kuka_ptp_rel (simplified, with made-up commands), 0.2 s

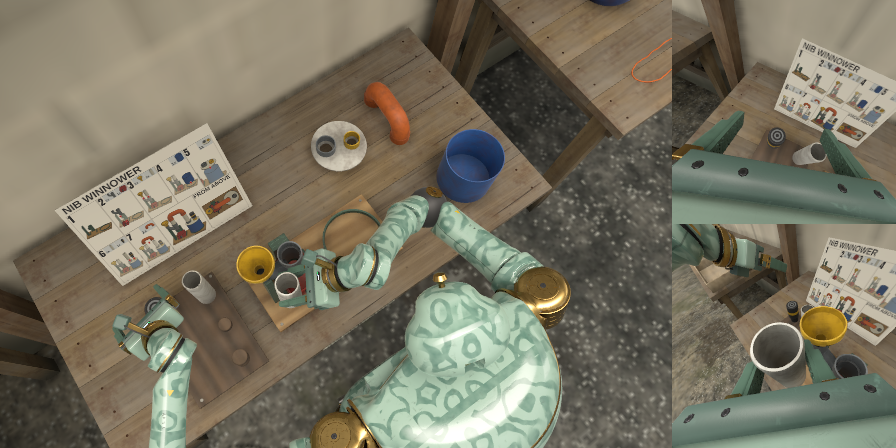R joints 83 -1 -59 118 81 -106 -104, 407 161 362, 40 70 -60, 86 -51 -2, 49. L joints 74 82 -49 120 79 -83 -103, 556 439 325, 75 17 -64, 24 -97 2, 106. Torso joints 255. Base. Camera 137 225 1495, 27 -19 -94, -57 -82 0

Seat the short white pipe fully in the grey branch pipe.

R: PTP_REL {A1 0.00, A2 -0.01, A3 0.02, A4 -0.07, A5 0.01, A6 0.04, A7 -0.06}
R: GRIP(33.8)
L: PTP_REL {A1 -0.01, A2 -0.09, A3 -0.02, A4 -0.10, A5 -0.03, A6 0.00, A7 -0.05}
SET_base({forward 15.4, left -36.0, turn_left 0.03})
